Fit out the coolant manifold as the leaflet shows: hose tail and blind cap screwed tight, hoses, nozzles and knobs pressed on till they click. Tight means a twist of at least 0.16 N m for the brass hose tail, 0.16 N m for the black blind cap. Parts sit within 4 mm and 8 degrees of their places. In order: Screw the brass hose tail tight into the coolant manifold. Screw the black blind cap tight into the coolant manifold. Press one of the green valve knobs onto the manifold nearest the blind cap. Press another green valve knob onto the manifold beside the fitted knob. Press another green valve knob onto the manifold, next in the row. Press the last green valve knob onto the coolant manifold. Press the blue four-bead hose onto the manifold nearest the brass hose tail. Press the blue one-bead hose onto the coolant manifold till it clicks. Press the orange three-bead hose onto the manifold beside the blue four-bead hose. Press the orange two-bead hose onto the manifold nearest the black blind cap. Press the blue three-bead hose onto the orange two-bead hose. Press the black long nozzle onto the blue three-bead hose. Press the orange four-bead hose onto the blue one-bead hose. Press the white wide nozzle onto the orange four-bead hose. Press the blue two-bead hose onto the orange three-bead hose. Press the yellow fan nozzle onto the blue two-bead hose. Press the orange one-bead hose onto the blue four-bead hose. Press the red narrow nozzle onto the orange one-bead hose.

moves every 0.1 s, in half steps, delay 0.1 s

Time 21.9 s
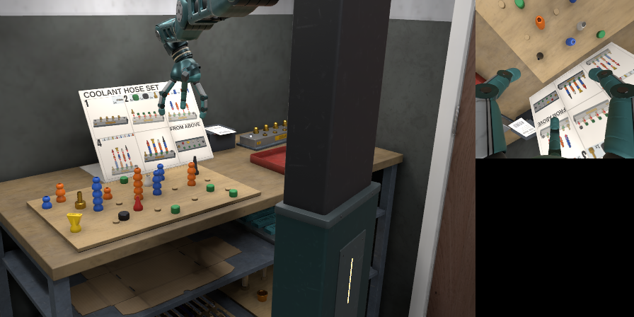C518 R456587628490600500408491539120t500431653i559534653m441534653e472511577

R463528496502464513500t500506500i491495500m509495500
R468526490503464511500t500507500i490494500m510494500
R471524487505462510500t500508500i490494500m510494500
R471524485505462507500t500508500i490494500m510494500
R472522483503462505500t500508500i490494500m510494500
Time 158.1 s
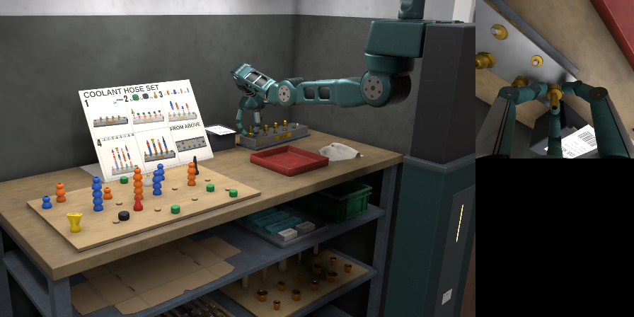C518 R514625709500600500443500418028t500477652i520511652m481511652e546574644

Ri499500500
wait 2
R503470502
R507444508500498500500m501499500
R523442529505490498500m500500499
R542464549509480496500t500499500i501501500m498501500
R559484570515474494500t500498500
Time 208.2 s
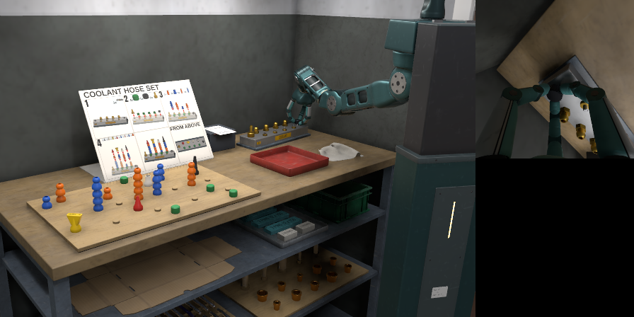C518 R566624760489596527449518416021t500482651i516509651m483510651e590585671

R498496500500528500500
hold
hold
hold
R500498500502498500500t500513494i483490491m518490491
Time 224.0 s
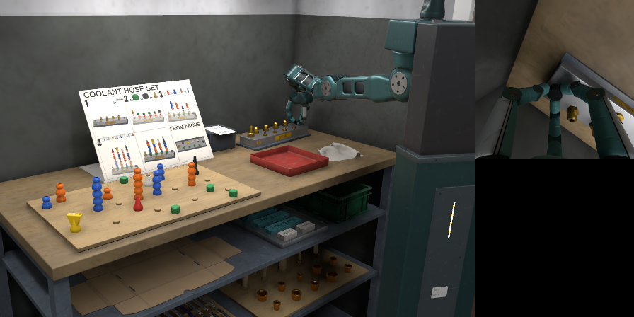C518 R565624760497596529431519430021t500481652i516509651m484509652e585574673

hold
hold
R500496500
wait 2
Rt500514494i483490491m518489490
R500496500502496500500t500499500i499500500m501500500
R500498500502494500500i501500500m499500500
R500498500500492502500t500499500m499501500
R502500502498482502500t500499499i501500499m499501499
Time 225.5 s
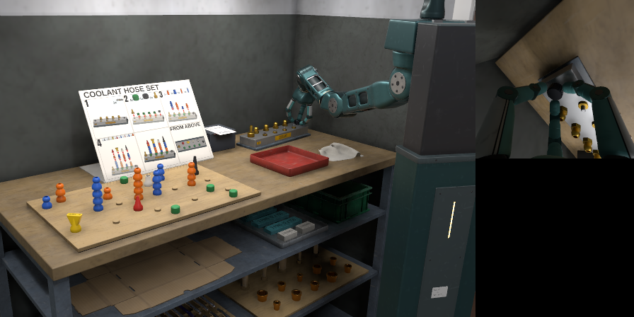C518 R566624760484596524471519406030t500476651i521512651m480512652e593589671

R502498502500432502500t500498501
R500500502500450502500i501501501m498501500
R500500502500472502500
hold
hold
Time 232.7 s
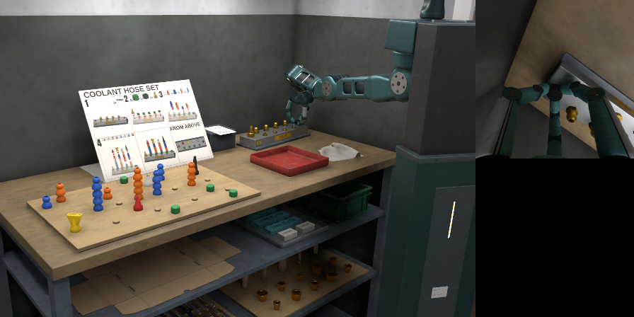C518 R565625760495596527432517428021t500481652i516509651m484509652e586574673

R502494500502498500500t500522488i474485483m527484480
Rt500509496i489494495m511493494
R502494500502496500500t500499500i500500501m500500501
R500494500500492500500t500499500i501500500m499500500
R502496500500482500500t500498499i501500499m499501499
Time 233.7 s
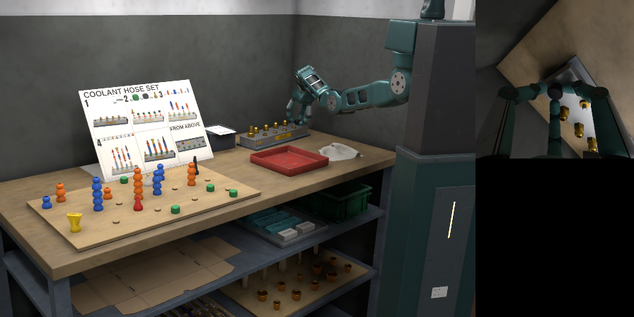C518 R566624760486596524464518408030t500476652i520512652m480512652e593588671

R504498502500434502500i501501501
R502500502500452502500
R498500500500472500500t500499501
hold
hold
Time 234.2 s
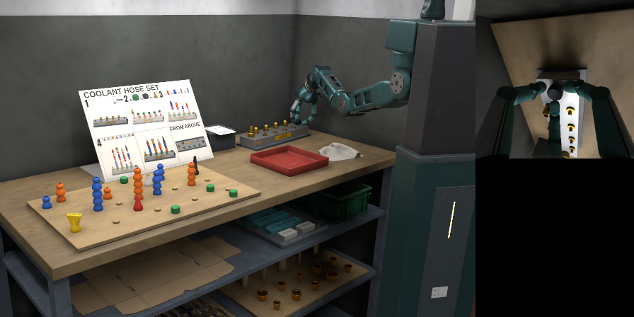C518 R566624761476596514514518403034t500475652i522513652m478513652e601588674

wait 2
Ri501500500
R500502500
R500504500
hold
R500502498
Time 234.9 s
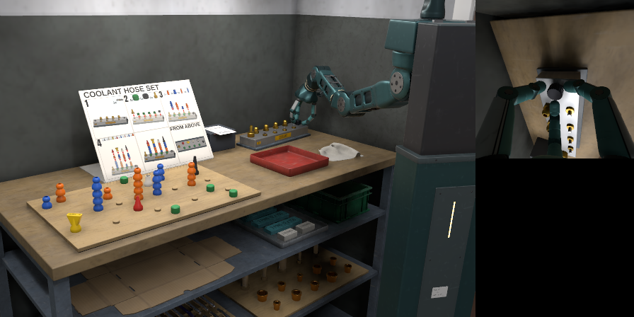C518 R566624761476596514514518403035t500474653i523513652m478513652e601588674

hold
hold
R498500502500502500500t500505500i497498501m503498501
hold
R498500502500504500500t500506500i496498500m504498500
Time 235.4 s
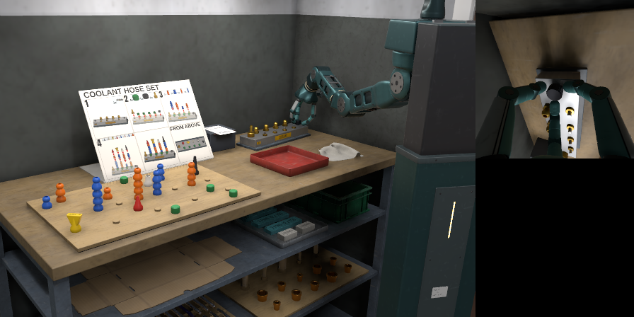C518 R566624761476596514513518403031t500477653i521512653m479512653e601589674

R500500500500504500500t500506500i495497500m506497500
R500500500500504500500t500501500i499499500
R500500500500508500500t500502499i498499499m502499499
R500500500500518500500t500512494i485491492m515492492
R500502500502532500500t500523488i472484482m526485482
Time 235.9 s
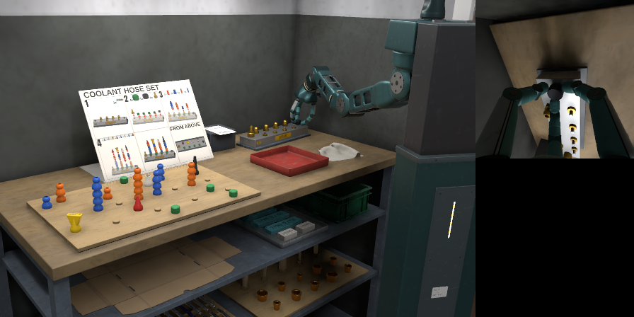C518 R566624761477596515508518402026t500479653i519511653m482510653e600589674

R498500498500552500500t500530482i465480474m534480473
R496500498500570500500t500528483i467481475
R496498498500580500500i468481476
R496498498500580500500m533481475
R496498498500566498500
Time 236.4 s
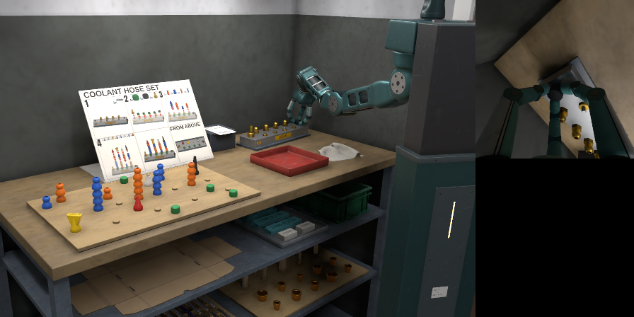C518 R566625761488596525456517412021t500482652i517510651m484509652e592588672

R496498500500548498500
R498498500502526500500
hold
hold
hold
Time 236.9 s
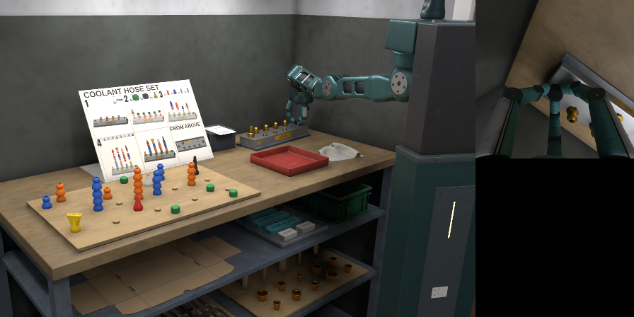C518 R566625761496596528432518429021t500482652i517510651m484509652e586574673

R498498500500500500500
Rt500521488i475485484m526485482
R498498500500498500500t500508497i491495496m510494496
R500498500500496500500t500499500i500500501m499500500
R500498500500496500500t500499500i501500500
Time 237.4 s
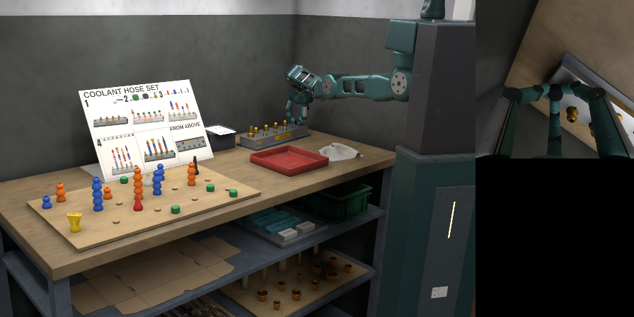C518 R565624761496596527433517428023t500481652i518510652m483510652e586573673

R500500500502494500500t500499499i501500499m499501499
R500500500500482500500t500499499i501501499m499501499
R502502500500466500500t500496500i503502500m496503500
R502500500500446500500t500495500i504502500
R504502500500428500500
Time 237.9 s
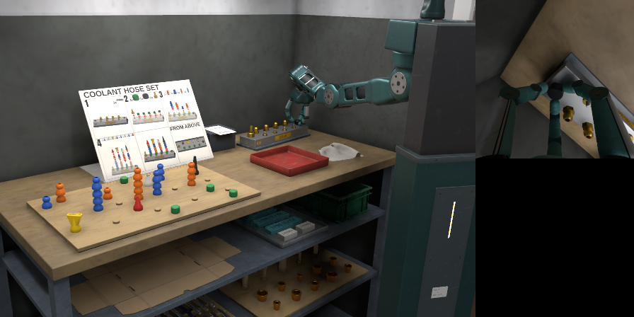C518 R565624760491596526447518417030t500477652i521512652m480512652e588581672

R506500502500420500500t500498500
R504500504500420500500i500500501
R502500504500434500500
R502500502500450502500
R500500500500472502500
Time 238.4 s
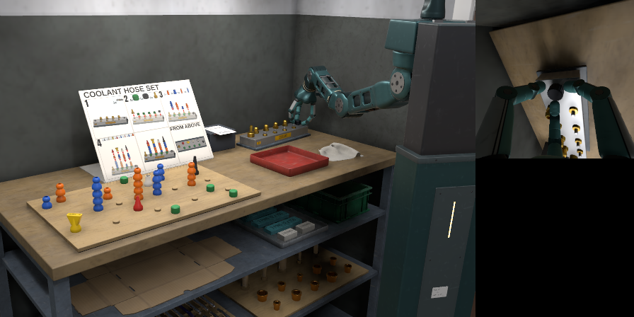C518 R566624761478596516507518402035t500474652i522513652m478513652e599589673

hold
hold
hold
R500502500500502500500t500504500i495497500m504498500
R502502500500504500500
R500502500498506500500t500504500m504498500
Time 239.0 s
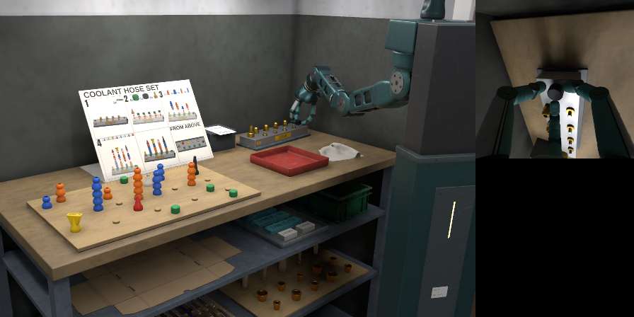C518 R566624761476596514514518403031t500476652i520512653m479512653e601588674

R500500500498506500500t500504500i499500500m504497500
R498500500500504500500t500504500m501500500
R500500500500506500500t500505500
R500500500500518500500t500505498i491495496m508495496
R498500498500532500500t500515492i477487487m522487487
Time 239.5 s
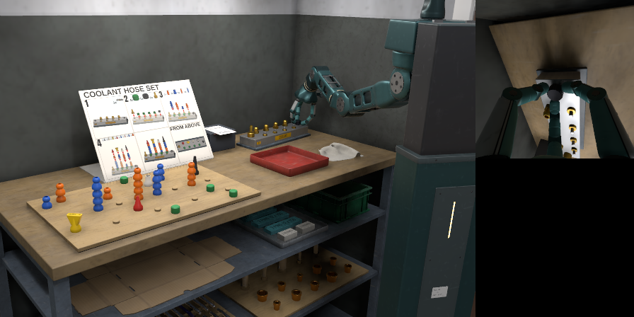C518 R566624761477596515508517402026t500480653i519511653m481511653e600588674

R498502498500550500500t500524485i467481476m533481476
R498500498500566500500t500526484i466481474m534481474
R496498498500576498500i467481476
R496498498500576498500m533481475
R496498500500564498500
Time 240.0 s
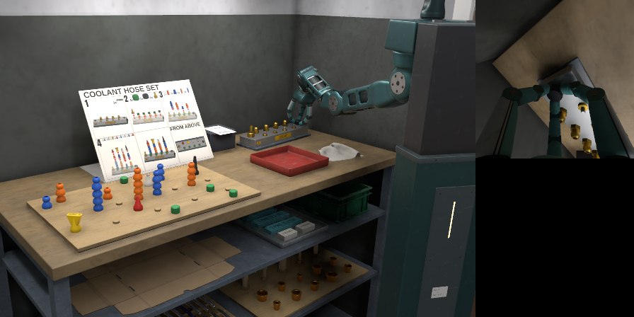C518 R566625761488596524458517411021t500482651i516509651m483510652e593587672

R496498500502546500500
R498498500502526500500
hold
hold
hold
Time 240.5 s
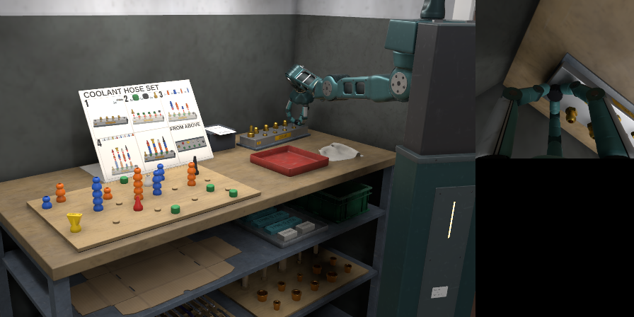C518 R566625760495596527435517426021t500482651i516509651m483510652e586574673

R500498500500498500500t500513493i482490490m518490490
R500498500500496500500t500501500i499500500m501500500
R500498500502494500500t500499500i501500500m499500500
R500498500502492500500t500499500i501501500m499501500
R500500500500484500500t500499499i501500499m499501499
R500500502500470500500t500498499i501501499m498501499
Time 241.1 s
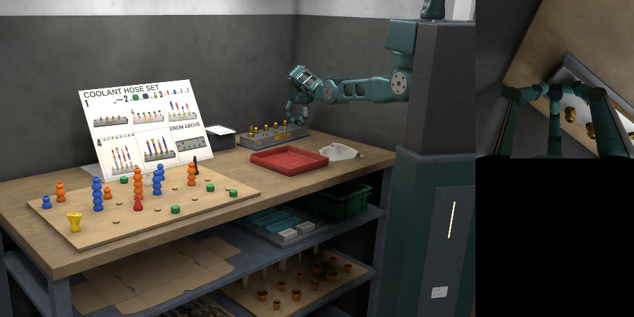C518 R566624760494596527438518424026t500479652i519511652m481511652e587578672

R502502502500448500500t500497499i501501499
R504502500500430500500
R506500502500422500500t500499500
R504500504500424500500t500499501i501501501m499501501
R502500504500436502500t500499501
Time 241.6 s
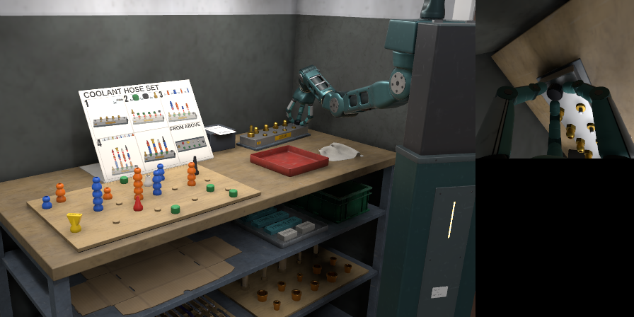C518 R566624760483596521480517404031t500476651i520512651m480512651e595589672

R502498502500452502500t500498501m498501501
R502498500500474502500i501501500
Ri501501500
hold
hold
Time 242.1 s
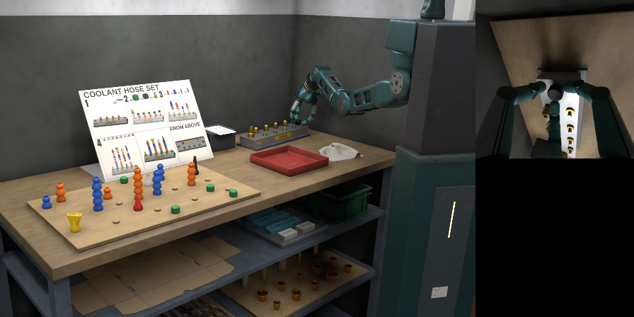C518 R566624761476596514515518403034t500474652i522513652m478513652e601588674

R498502498500502498500t500504500i497498500m504498500
R498502498500504498500
Rt500504500m504497500
R500500500500504500500t500504500i497498500m504497500
R500500500500506500500t500504500i497498500m504497500
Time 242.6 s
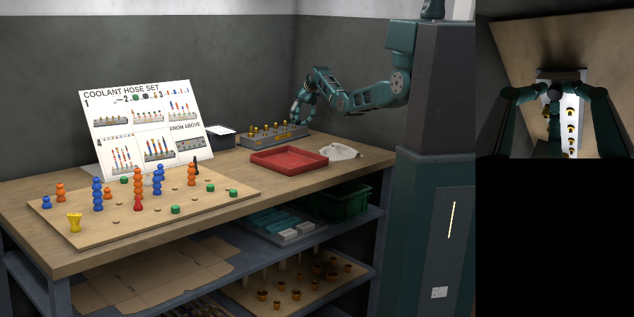C518 R566624761477596514513517402027t500478652i520511652m481511653e600588674

R500500500500508500500t500499500i499500500m501500500
R500500500500516500500t500510496i488493494m513492493
R498500500500530500500t500520489i475486484m526485483
R498500498500552500500t500528483i467481475m534480473
R498498498500568500500i469482477m533481474
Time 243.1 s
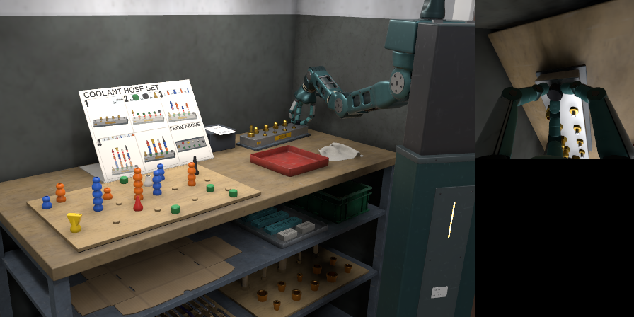C518 R566625761480596518496517402022t500481652i517510651m484509652e598589673

R498498498500576500500t500526485m532481475
R496498498500576498500i470483479
R496498498500564498500
R498498498500546500500
R498498498500524500500
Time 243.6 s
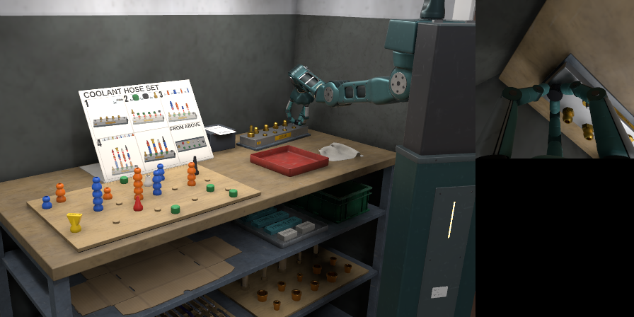C518 R565625761494596526440517422021t500481651i517510651m484509652e588579672

hold
hold
hold
R500498500502498500500t500514493i484491491m518490489
R500498500502496500500t500501500i499500500m501500500
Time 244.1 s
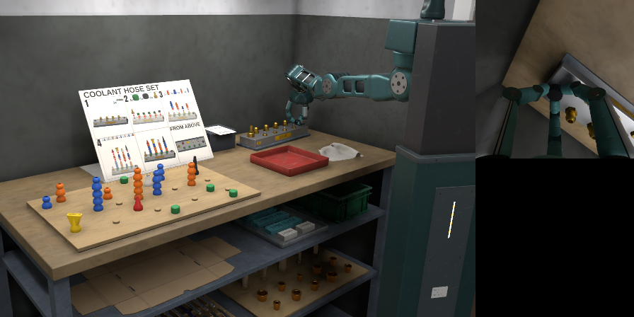C518 R565625760496597526435517426021t500481651i517510651m484509652e586572673

R500498498500496500500t500499500i501500500m499500500
R500498500500494500500t500499500i501501500m499501500
R500500500500484500500t500499499i501501499m499501499
R502500500500470502500t500498499i502501499m498501499
R502500500500450502500
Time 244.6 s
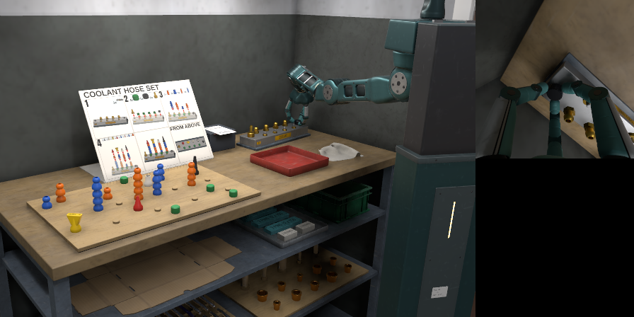C518 R565625760493596526442517420027t500478652i519511651m482511652e587577673

R504500502500432502500
R504500502498424502500i499500500
R504500504498426502500
R502498504500440504500t500499500i500500501m498501500
R502498502500456504500t500498501i502501502m498501501
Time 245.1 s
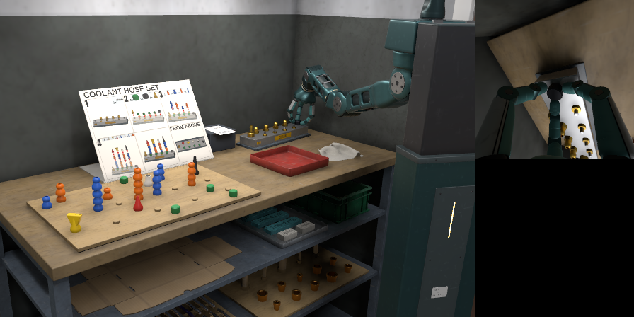C518 R565625761479596516497516401029t500477651i520511650m480511652e597588673

R502498500500476502500m498501501
R502500500500490500500
hold
hold
R500500500500504500500t500502500i498499500m502499500
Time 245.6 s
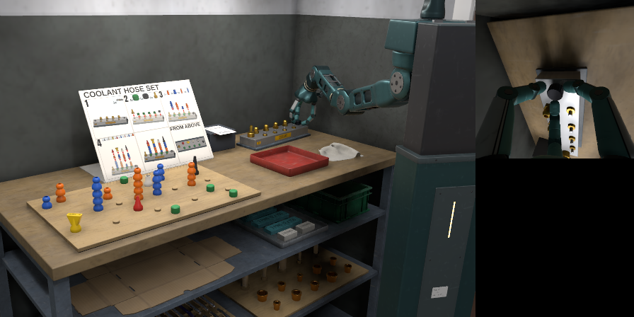C518 R566624761476596513512516402034t500475652i522513652m478513652e600587675

R500500500498506500500t500504500i496498500m504498500
Rt500504500
R500500500500504500500t500504500i496498500m504497500
R500500500500506500500t500504500i500500499m504497500
R500500500500508500500t500502500i501500500m501500500
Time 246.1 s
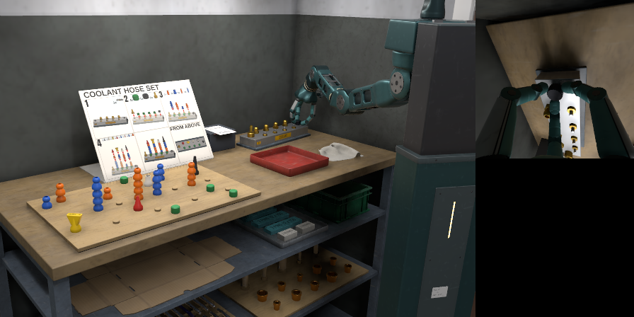C518 R566624761476596513508515401026t500479652i519511653m481511653e600587675

R498500500500516500500t500510496i486492494m513492493
R500500498500530500500t500518491i475486486m523487485
R498500498500550500500t500516491i477487487m522488486
R498500498500568500500t500518490i476486485m524486484
R496498498500576500500t500519489i475486484m526485483
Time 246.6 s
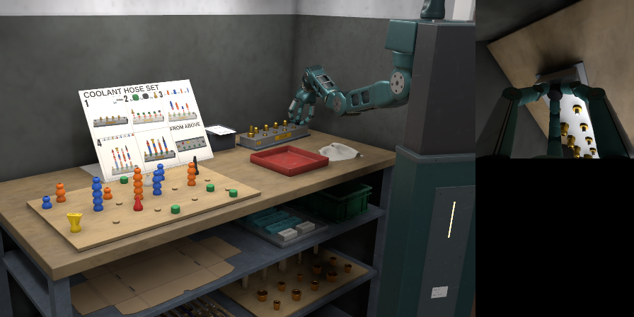C518 R566625761481596519480515403022t500481652i517510652m483510652e597588673

R496498498502576498500t500522488i472484481m528484480
R496498498500564498500t500524486i469482478m531482477
R498498498500546500500t500525484i468482476m532481475
R498498500500524500500t500525485
hold
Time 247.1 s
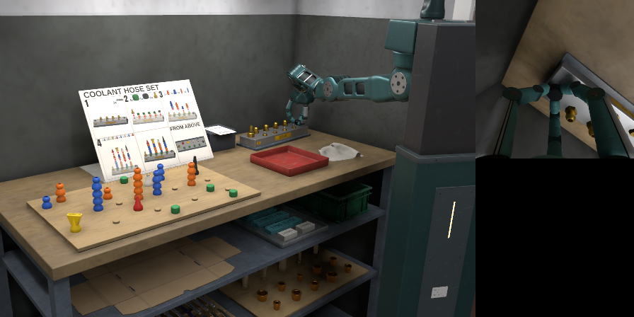C518 R566625760493596526433515427021t500482651i516510651m484509652e587575673

R500496500502502500500
hold
hold
R500498500500498500500t500520489i475486484m525485483
R500498500500496500500t500507497i491495496m509495496
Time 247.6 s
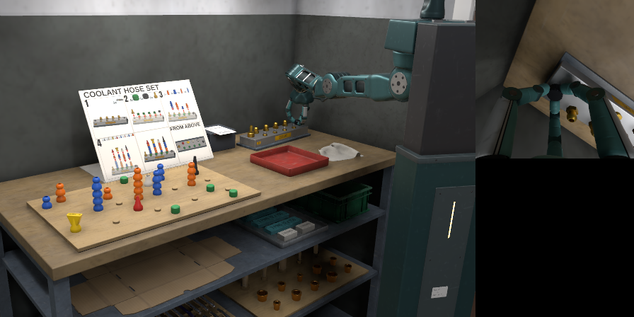C518 R566625760494596526432515428021t500482651i517510651m484509652e586572673

R500498500500496500500t500499500i500500501m499500500
R500498500502494500500t500499500i501500500
R500498500502482500500t500499500i501501500m499501500
R500500500500468500500t500498500i501501499m499501500
R502502500498446500500t500498499i502501499m498501499
